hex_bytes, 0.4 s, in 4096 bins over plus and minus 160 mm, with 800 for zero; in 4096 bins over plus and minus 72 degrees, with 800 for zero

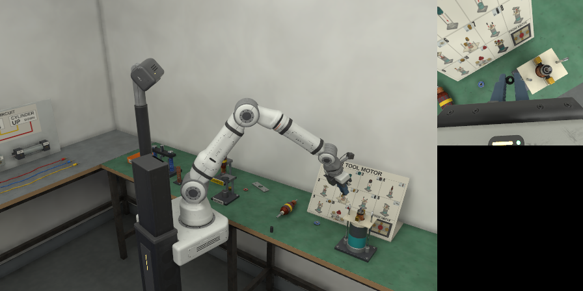R 522 840 1483, 44 87 20, 41 0 -91, 14. Base. Camera 1899, -1 38 92, 100 3 0

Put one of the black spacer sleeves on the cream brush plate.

7879D38827DC7FD84FFFF800800800
